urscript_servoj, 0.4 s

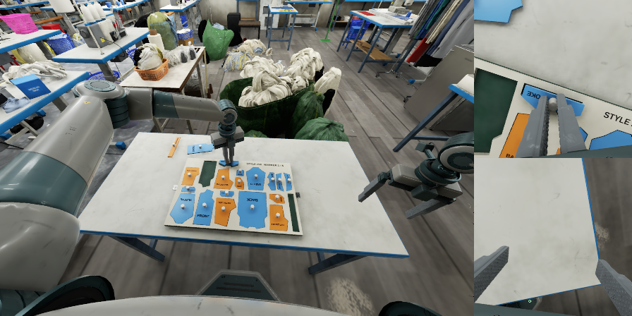R joints 84 87 -93 128 -96 83 63, 406 -471 111, 0 0 -100, -36 -93 0, 128. L joints 89 21 -108 89 89 -72 96, 630 75 38, 0 0 -100, 46 -89 0, 13. Torso joints 705. Base. Head 4 49. Camera 133 3 627, 66 5 -75, 7 -100 0
servoj([1.4703, 1.5099, -1.6179, 2.2264, -1.6728, 1.4538, 1.0946]) # right
rq_move(0) # right
servoj([1.5547, 0.3648, -1.8793, 1.5616, 1.5578, -1.2567, 1.6795]) # left
rq_move(230) # left
set_torso([0.705])
set_base([0.000, 0.000, 0.0000])
set_head([0.0665, 0.8498])

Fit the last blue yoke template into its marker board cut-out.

servoj([1.4709, 1.5077, -1.6164, 2.2308, -1.6723, 1.4558, 1.1009]) # right
servoj([1.5550, 0.3696, -1.8795, 1.5653, 1.5568, -1.2565, 1.6784]) # left
rq_move(255) # left
set_base([0.000, 0.000, 0.0001])
set_head([0.0652, 0.8498])
